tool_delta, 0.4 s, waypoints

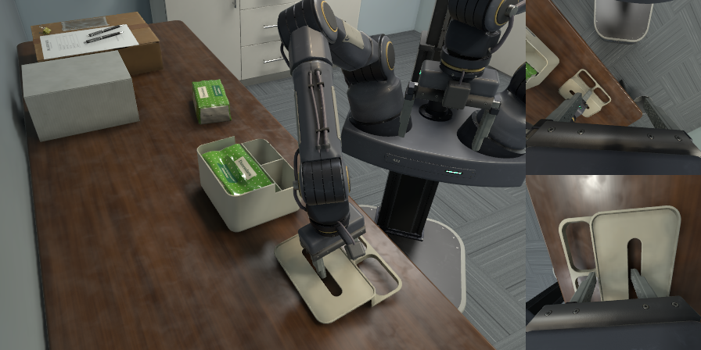R 149 656 557, 22 97 10, -87 24 -43, 61. L 305 410 627, 0 100 1, 95 1 -31, 110. Camera 685, 1 62 78, 100 -1 0

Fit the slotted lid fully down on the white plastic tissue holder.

R500500499500500500486 L505485519515515482445
